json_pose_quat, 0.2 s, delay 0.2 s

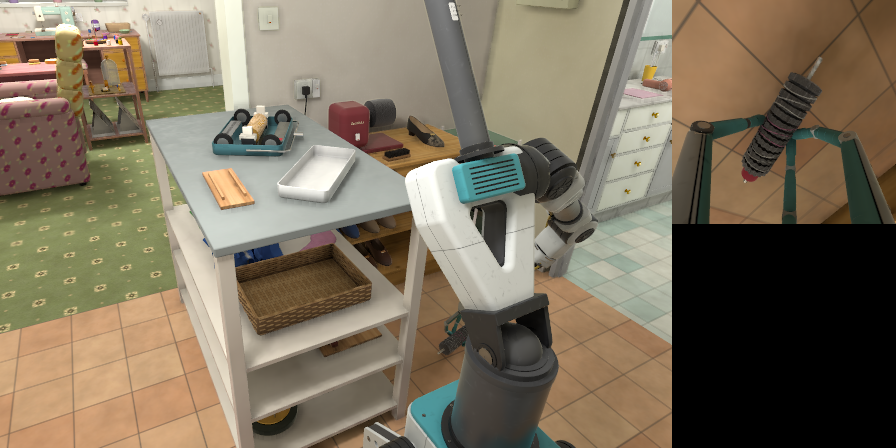R 517 -421 67, 22 5 -97, 95 22 23, 35, tips 0 -38 199, 5 16 194, -6 16 194. Base. Camera -391 587 1245, 77 -42 -49, -47 -88 2
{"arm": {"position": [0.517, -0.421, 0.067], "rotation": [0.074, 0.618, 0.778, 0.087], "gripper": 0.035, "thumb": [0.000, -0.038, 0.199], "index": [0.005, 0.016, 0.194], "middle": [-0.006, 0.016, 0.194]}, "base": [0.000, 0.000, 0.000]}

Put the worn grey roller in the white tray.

{"arm": {"position": [0.517, -0.421, 0.119], "rotation": [0.073, 0.617, 0.778, 0.088], "gripper": 0.020, "thumb": [0.000, -0.001, 0.188], "index": [-0.011, -0.006, 0.184], "middle": [0.010, -0.006, 0.184]}}
